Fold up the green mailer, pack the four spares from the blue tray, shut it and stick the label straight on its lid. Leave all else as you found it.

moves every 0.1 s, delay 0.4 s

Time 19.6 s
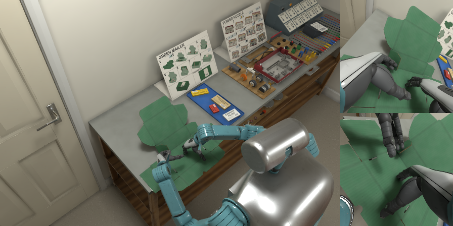C550 R531825448528594482422533552096t515488623i521606624m504605625e604794462 L504813443568544558573453450085t515503625i521403625m504404625e521817347

R494507505488499482500e474475503 L481515450520493513500
R490505508482499474500e460461500 L495523445522491512500
R490505508481500472500m501526494e456459493 L504527452521491511500
R492507506483500476500e459464486 L507527464519493510500
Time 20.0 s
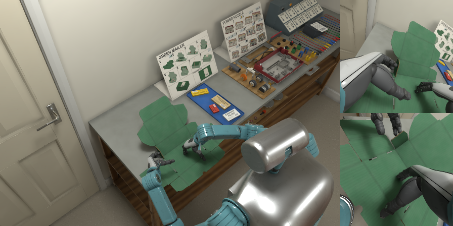C550 R531825448529593480422536552096t515488623i521606624m504605625e603791463 L488812433564544563576474440085t515503625i521404625m504404625e515816331

R495508505486500479500i501501500m502526493e462469479 L508526472517495511500e546502490
R498510502490500485500e474480481 L508529476518498513500
Ri501502499m502527492e488493490 L509531480520502515500e524505516
R504512498i501503499 L515524493517501513500e514503512
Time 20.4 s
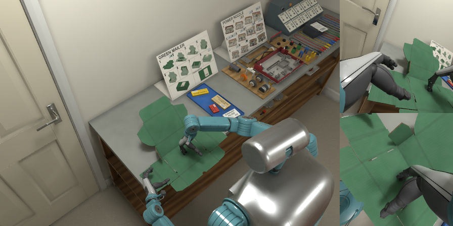C550 R527821450555576464437565542096t515488623i520604625m503604626e586774462 L487820412549533581584506447085t515503625i521404625m504404625e537819311

Rm502528491 L525514510511498508500e515500505
Ri501505498 L536508525504498503500e517498499
L543504535501499501500e513497495
Ri501505498m501529490 L543501536499499501500e508497493
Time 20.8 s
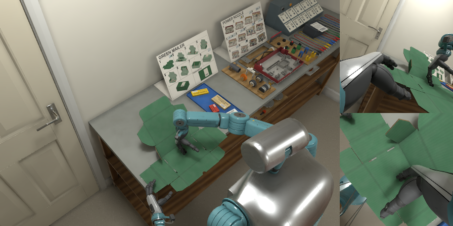C550 R526820452563565458446576536096t515488623i521603625m504604626e580768459 L490831403542518589581535454085t515503625i521404625m504404625e549820315

L538500531e507498497
Ri500506498 L527492522496498498500e510497495
Ri500506498 L514478513493494494500
R505512497i500506498m501530490 L502471508492492491500
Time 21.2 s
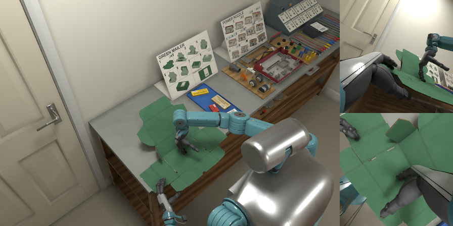C550 R526820452564565458446576536096t515488623i521603625m505604626e580768458 L506834414539514591581542459085t515503625i521404625m504404625e555819314

R506513496i501506498m501529490e501502500 L494472509494493489500
R506513495m501529490e501501501 L490476511496494489500
R507514494i501505498e501503500 L488482511497494491500t503498500
R507514494e500505499 L486489511497495493500t504498500
